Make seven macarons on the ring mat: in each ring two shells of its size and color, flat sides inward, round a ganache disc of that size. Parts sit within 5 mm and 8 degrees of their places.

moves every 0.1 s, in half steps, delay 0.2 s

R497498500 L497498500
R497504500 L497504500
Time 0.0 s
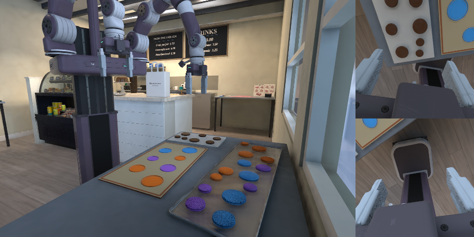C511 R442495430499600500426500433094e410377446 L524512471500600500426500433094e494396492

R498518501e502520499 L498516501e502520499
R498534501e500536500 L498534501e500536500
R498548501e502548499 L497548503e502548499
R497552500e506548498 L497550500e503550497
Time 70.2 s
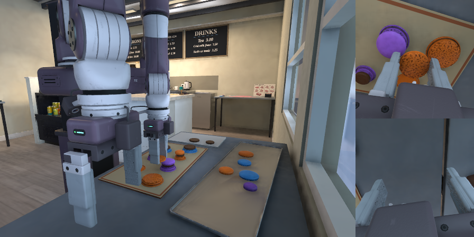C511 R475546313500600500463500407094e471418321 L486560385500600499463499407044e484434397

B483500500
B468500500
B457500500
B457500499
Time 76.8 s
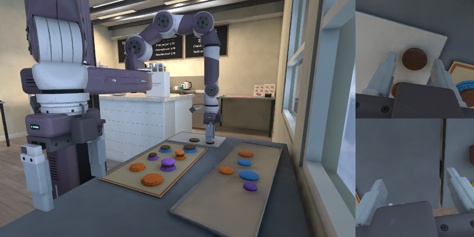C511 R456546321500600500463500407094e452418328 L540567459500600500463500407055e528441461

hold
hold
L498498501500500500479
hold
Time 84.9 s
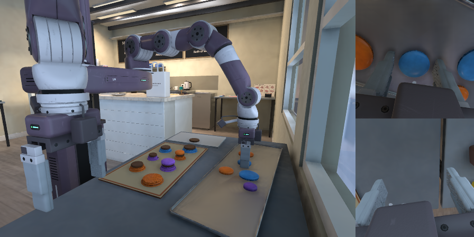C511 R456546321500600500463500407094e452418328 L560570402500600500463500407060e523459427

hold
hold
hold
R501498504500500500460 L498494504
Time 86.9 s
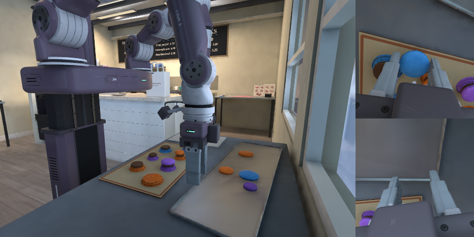C511 R512554347499600499463499407045e488431356 L520560421501600500463500407044e515433425

R592514544 L418498537498502501500
R595522544e520532520 L417500539e471510491
R591526543 L421500538
R582532542 L427500535
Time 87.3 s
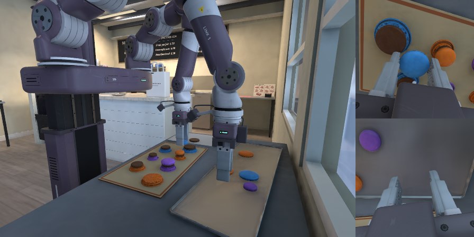C511 R531558355499600500463499407045e494439364 L504560429501600500463500407044e512434422

R567528534 L442498527
R545522521 L458498519
R526512512 L475500511
hold
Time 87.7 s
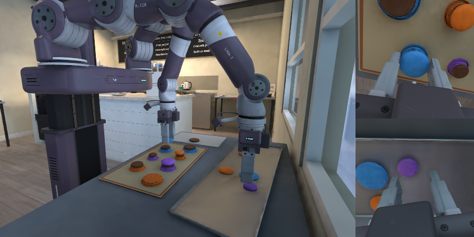C511 R547564363499600500463499407045e500453370 L490560435501600500462500407044e505437419

hold
hold
hold
R500516497 L499514498
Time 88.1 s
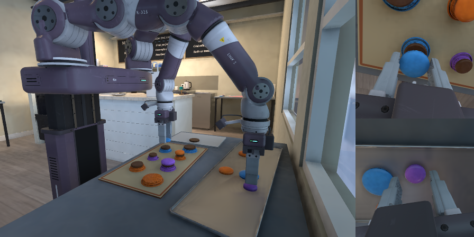C511 R549565364500600500463500407045e501458372 L488560436500600500462500407044e504438418

R500534497 L497528497
R499534498 L497528497
R500520500 L499518498
R500508500
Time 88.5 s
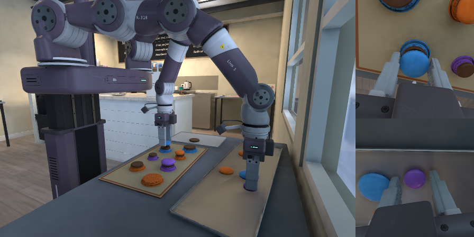C511 R549570363500600500463500407045e501461371 L488564436500600500462500407044e505442417

L498502501
hold
R498498501502500499487 L498500501500500500510
hold
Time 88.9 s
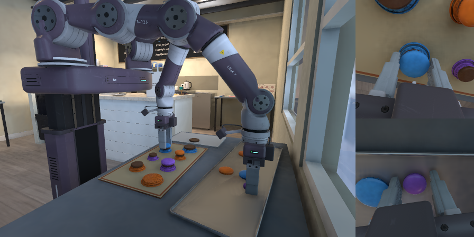C511 R549572363500600500463500407045e501465371 L488566435500600500462500407044e505444416

hold
hold
R497494500 L497496500
R496470501 L498482501
R493446504 L500470503
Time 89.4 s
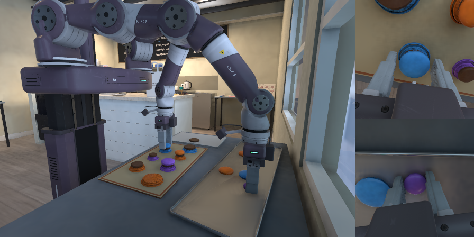C511 R549572363500600500463500407034e501464371 L488566435500600500462500407054e505444416

R481442514 L507470508
R460458527 L515478517500500500509
R439476543 L525486526
R423488555 L532492533
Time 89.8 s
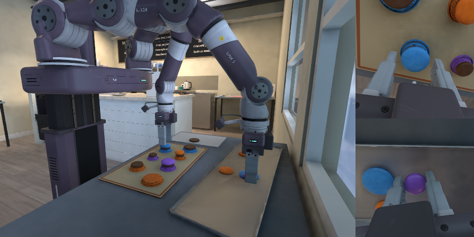C511 R548564364501600500463501407034e500454372 L489561436500600500462500407054e505439418

R413496561 L537496539
R407498566 L540498542
R404500566 L541500541
R404500566 L540500539502498499500
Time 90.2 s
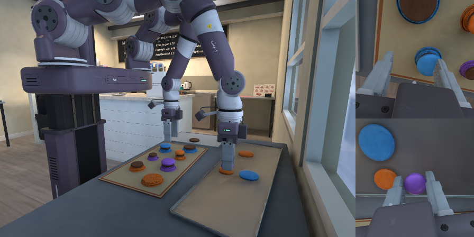C511 R533561374501600500463500407034e499442377 L496559442500600500462499407063e514437429

R404500566 L540498539
R404500566 L541498541
R404502566 L541498541
R402502568 L543500540
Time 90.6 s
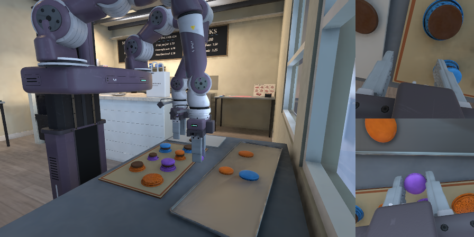C511 R514560388501600500463500407034e496435388 L505559451500600500463500407063e522436444

R402502568500500500500 L542504538
R407500566 L539506538
R413500561 L537510536
R420500554 L532512533
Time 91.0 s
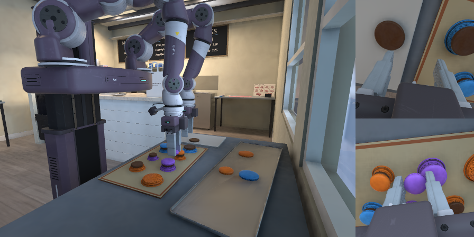C511 R494561402501600499463500407034e492433402 L514560460500600500463500407063e526435457

R439502540 L524510524
R462502526 L515506514
R481500512 L507502505
hold
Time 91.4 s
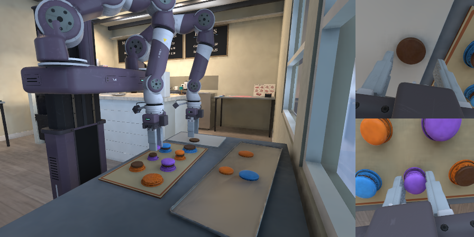C511 R478561413501600499463500407034e485434417 L521562467500600500463500407063e529436466

R497500500
R497500500
hold
hold
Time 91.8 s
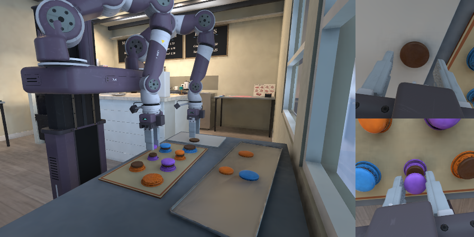C511 R476561415501600500463500407034e484434419 L522563468500600500463500407063e529437467

hold
L497498497
hold
L496498498
hold
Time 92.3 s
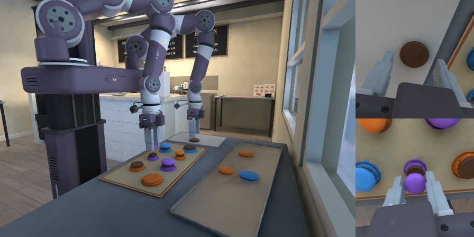C511 R476561415501600500463500407034e484434419 L522563468500600500463500407063e529437467

hold
R499514498 L500516500
R499528498 L500532500
R499526498 L500532500
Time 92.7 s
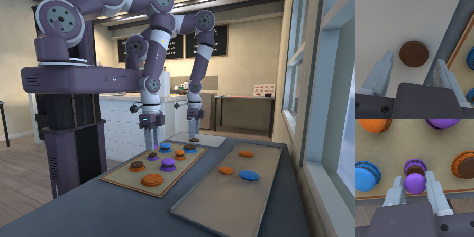C511 R476561415501600500463500407034e484434419 L522563468500600500463500407063e529437467

R499516498 L500520500
R496508498 L499508498
hold
hold
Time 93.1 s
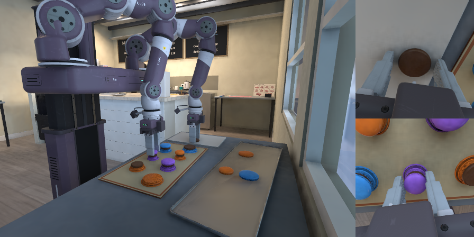C511 R476566415501600500463500407034e485439420 L522569468500600500463500407063e531443467

R500498500502500499510 L497498500500500500479
hold
hold
L499498498
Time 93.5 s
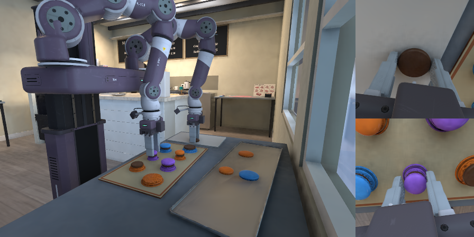C511 R476566415501600500463501407044e485440420 L522569468500600500463500407049e531443467

R497496500 L499494498
R497484497 L499474498
R496472493 L496454495
R493470480 L488452481
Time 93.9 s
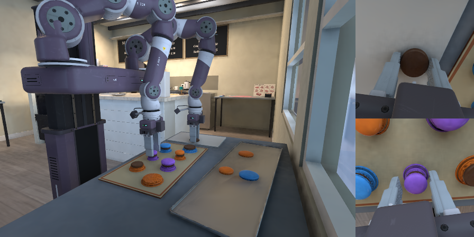C511 R476566415501600500463501407044e485440420 L522569468500600500463500407043e531443467

R491476463500500500540 L481462463
R488484438500500500540 L474476440
R485492420498500501533 L468488421
R483494408 L460496410
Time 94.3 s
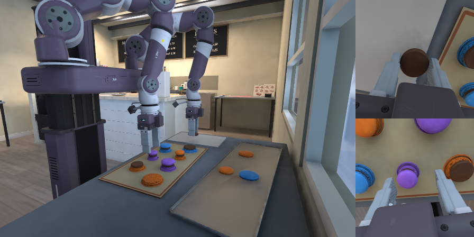C511 R475560409501600501463501407077e485434416 L520560463500600500463500407043e528434463

R481494402 L459498405
R478494402e525506380 L458498404e473500442
R478492402 L458498404
R478490402 L458500404
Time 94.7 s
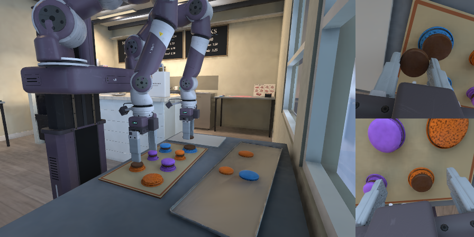C511 R472559391500600501463501407094e491434396 L512559444500600501463501407043e521433442

R478488402497502500500 L458500404
R478486402 L459498402
R476484404 L461498404
R476484404 L461500407
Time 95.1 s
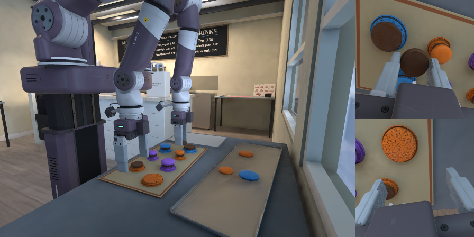C511 R468557371501600501463501407094e490434367 L503559424500600501463501407043e507433423

R475482405 L461500407
R478478405 L461500404
R478476405 L461500404
R476476406 L462500405499500498500
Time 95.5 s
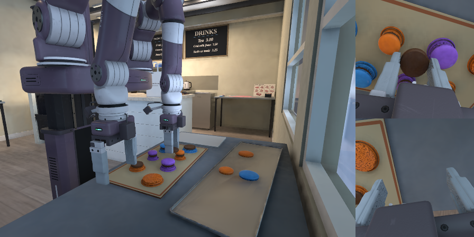C511 R463554351501600501463502407094e477429343 L495559403500600500463500407043e493433410

R477476408 L463500407
R478474415497500503500 L463500413
R482476425 L467500423
R488480444 L477498443
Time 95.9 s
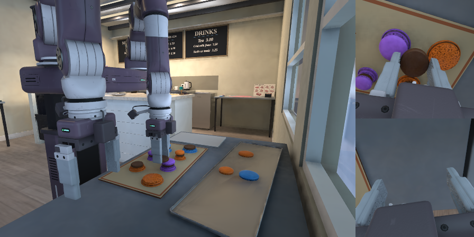C511 R458549332501600501463502407094e461422330 L487559383501600500463501407043e481435402

R492486464 L485498465
R495492486e490496498 L493498483e495504488
R499496496
hold
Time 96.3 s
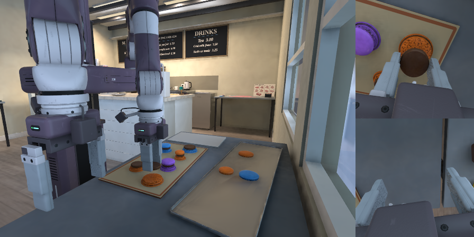C511 R456546321500600501463501407094e453419327 L482559372500600500463500407043e475438399

R498498501
hold
hold
hold
hold
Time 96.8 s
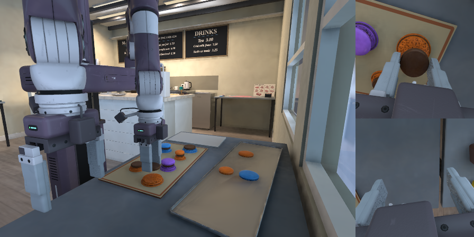C511 R456546321500600500463500407094e452418327 L482559372500600500463500407043e475438398

R501498504 L501500504
R501498507 L501500507
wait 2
L498498501
hold
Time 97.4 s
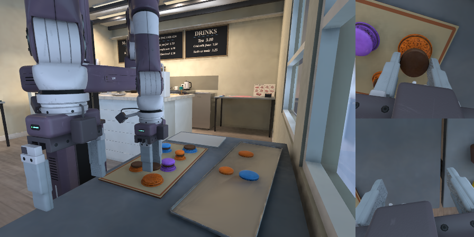C511 R456546321500600500463500407094e453418327 L482559373500600500463500407043e475438398

L498510501
L498530501
L498540501
L500534503
L500518503
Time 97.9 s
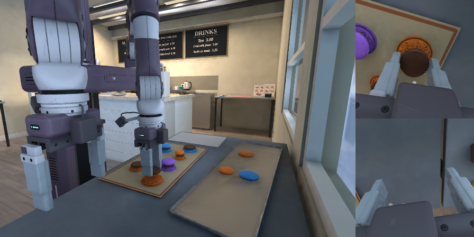C511 R456546321500600500463500407094e453418327 L482562372500600500463500407043e475440397

hold
L497500503500500500515
hold
hold
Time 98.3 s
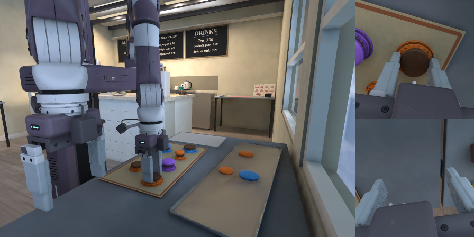C511 R456546321500600500463500407094e453418327 L482567372500600500463500407043e476445397

hold
L501488502
L501470502
L511460504
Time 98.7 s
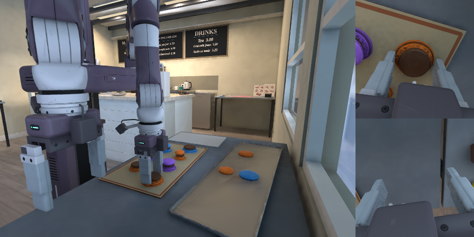C511 R456546321500600500463500407094e453418327 L482567372500600500463500407058e476445396

L528464505
L553476506500500500512
L577486509
L594494510
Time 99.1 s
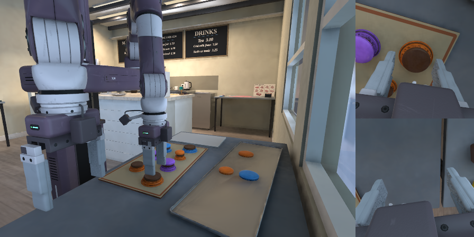C511 R456546321500600500463500407094e453418327 L486560373500600500463500407058e477439398

L604498512
L606498511
L607498510
L607498512
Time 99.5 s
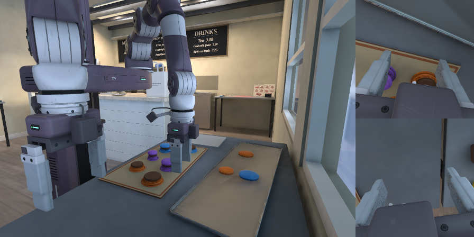C511 R456546321500600500463500407094e453418327 L506559374500600500463500407070e490440403

L608498511
L607502512
L606506511
L603512511
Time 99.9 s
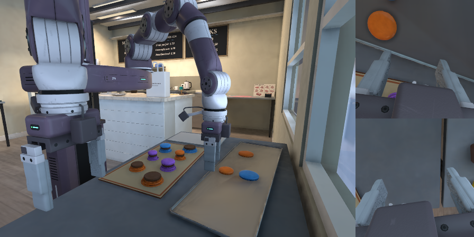C511 R456546321500600500463500407094e453418327 L529559376500600500463500407070e503445409

L596514509
L576514508
L553512506
L528508505
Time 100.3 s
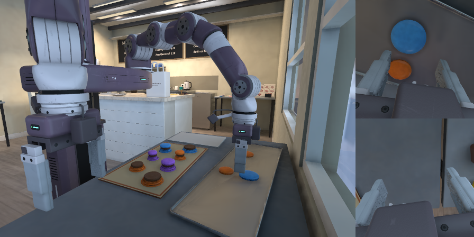C511 R456546321500600500463500407094e453418327 L550561378499600500463500407070e512457414

L510502502
L501500502
hold
hold
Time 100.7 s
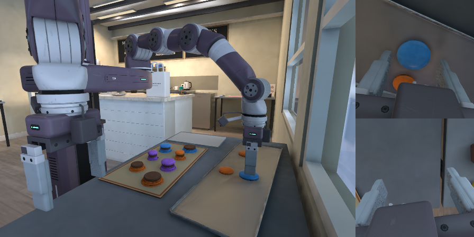C511 R456546321500600500463500407094e453418327 L555563379500600500463500407070e515464417

L498516504
L498532504
L498534504
L500520503
L500508503
